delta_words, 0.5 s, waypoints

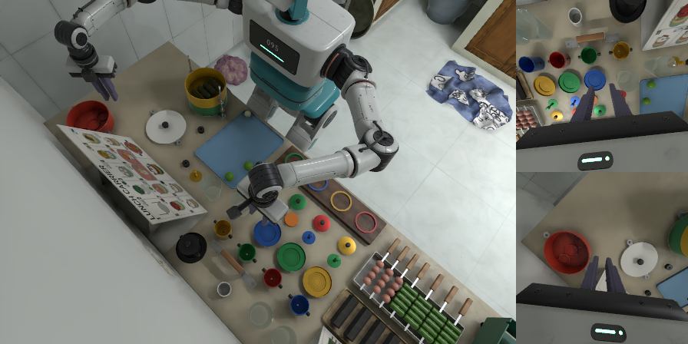R -470 894 677, 2 100 0, 100 -2 0, 17. L 37 867 253, 0 100 0, -73 0 69, 36. Base. Camera 1045, 3 91 41, 100 -4 0

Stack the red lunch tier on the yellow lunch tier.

R left 40 down 59 near 14 ccw 9 tipleft 1 L right 0 tipaway 0 B500500500
